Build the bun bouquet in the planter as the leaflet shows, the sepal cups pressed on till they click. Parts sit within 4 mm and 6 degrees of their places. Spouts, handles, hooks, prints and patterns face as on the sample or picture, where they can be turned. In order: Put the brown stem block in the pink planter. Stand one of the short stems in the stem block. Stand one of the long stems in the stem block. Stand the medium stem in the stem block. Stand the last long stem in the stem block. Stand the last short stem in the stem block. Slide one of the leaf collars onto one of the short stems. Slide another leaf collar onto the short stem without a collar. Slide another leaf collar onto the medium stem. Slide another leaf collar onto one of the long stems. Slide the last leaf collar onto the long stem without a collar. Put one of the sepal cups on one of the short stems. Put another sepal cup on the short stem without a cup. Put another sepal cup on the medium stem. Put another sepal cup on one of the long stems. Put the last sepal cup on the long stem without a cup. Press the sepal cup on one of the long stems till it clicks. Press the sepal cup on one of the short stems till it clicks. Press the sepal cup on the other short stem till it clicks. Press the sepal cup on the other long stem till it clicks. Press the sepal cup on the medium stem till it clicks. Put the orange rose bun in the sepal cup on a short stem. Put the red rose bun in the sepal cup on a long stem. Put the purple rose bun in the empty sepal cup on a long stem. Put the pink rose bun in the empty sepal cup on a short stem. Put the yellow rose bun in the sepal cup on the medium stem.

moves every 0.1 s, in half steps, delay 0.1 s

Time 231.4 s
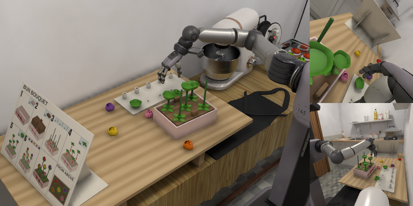C537 R517724594502600501414502450072t513497604i520581605m506581606r492534555e607690622

R391580527
R389582511502496502500
R388582497502496502500
R389578483500496502500
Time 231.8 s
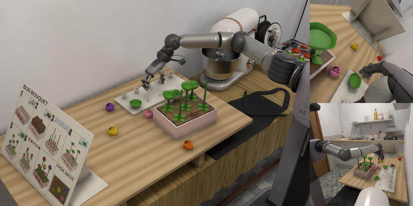C537 R500737597502600500415502447072t513497604i520581605m506581606r492534555e592690616

R395572475500496504500
R413556476
R437538481502498504500
R463518488
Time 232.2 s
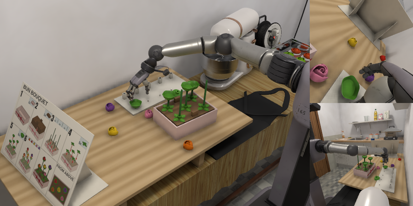C537 R485748593501600500416501445072t513497604i520581605m506581606r492534555e575687605

hold
hold
hold
hold
